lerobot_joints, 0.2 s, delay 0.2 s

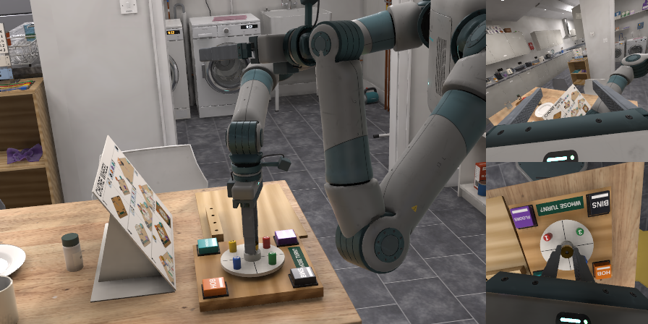R joints 82 -2 -108 79 85 -71 91, 566 120 80, 0 0 -100, 14 99 0, 29. L joints 39 27 12 137 -109 87 -1, 572 206 539, 70 -70 -14, -71 -70 -11, 128. Torso joints 757. Base. Camera 484 1402 738, 7 -94 -33, -100 -5 -6
{"right_j1.pos": 82.2, "right_j2.pos": -2.1, "right_j3.pos": -108.3, "right_j4.pos": 79.0, "right_j5.pos": 85.4, "right_j6.pos": -70.6, "right_j7.pos": 90.9, "right_grip.pos": 22, "left_j1.pos": 39.2, "left_j2.pos": 26.9, "left_j3.pos": 11.8, "left_j4.pos": 136.9, "left_j5.pos": -108.6, "left_j6.pos": 87.1, "left_j7.pos": -0.6, "left_grip.pos": 100, "t1.pos": 756.9, "forward.pos": 0.0, "left.pos": 0.0, "turn_left.pos": 0.0}

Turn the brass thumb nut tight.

{"right_j1.pos": 81.9, "right_j2.pos": -2.2, "right_j3.pos": -107.5, "right_j4.pos": 78.7, "right_j5.pos": 85.1, "right_j6.pos": -71.9, "right_j7.pos": 131.6, "right_grip.pos": 0, "left_j1.pos": 39.7, "left_j2.pos": 27.0, "left_j3.pos": 11.7, "left_j4.pos": 136.8, "left_j5.pos": -108.5, "left_j6.pos": 87.2, "left_j7.pos": -0.3, "left_grip.pos": 100, "t1.pos": 754.1, "forward.pos": -0.2, "left.pos": 0.0, "turn_left.pos": 0.0}
